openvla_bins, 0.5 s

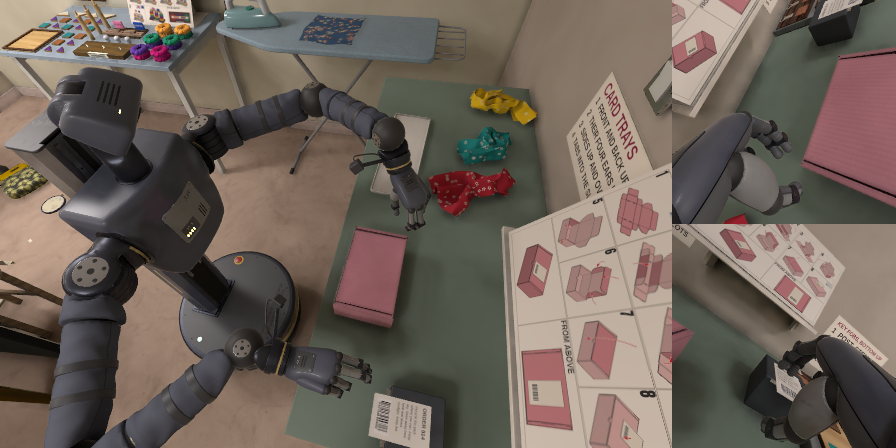R 31 304 637, 64 54 54, 73 -22 -65, 60, tips 15 9 125, 23 84 125, 6 83 125, -10 40 66, -22 39 60. L 173 -14 800, 6 56 83, -54 -68 50, 36, tips 15 -21 124, 23 -72 125, 6 -73 125, -10 -40 66, -21 -39 60. Base. Camera 1605, -6 -56 -83

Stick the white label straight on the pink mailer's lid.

126 150 121 125 139 121 117 128 133 128 128 122 128 128 123 128 128 128 128 128 128 128 128 128 128 128 128 128 95 128 128 128 128 128 128 128 128 128 128 128 128 128 128 128 128 128 128
